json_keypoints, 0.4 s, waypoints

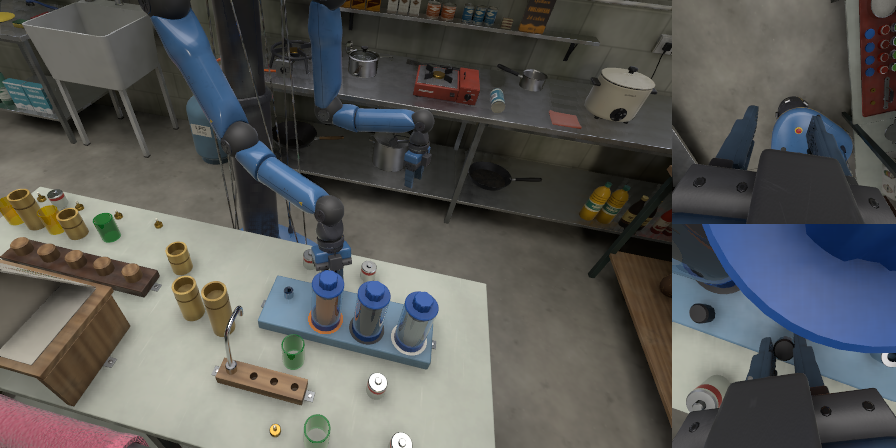R 635 -11 81, 33 -6 -94, -17 -99 0, 23. L 341 451 92, 8 3 -100, 43 -90 0, 56. Base. Camera 1162 -319 925, -62 35 -70, 44 89 6
{"right": {"points": [594.6, -4.0, 194.1, 638.4, 10.2, 81.2, 631.1, -32.0, 81.2]}, "left": {"points": [331.8, 446.8, 211.5, 357.7, 416.8, 92.1, 325.2, 485.2, 91.9]}, "base": [0.0, 0.0, 0.000]}

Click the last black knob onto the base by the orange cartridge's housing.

{"right": {"points": [594.8, -3.2, 176.1, 636.5, -1.1, 63.2, 632.9, -20.7, 63.3]}, "left": {"points": [332.0, 446.7, 211.7, 357.4, 416.5, 92.2, 325.7, 485.2, 92.1]}, "base": [-0.1, 0.0, 0.000]}
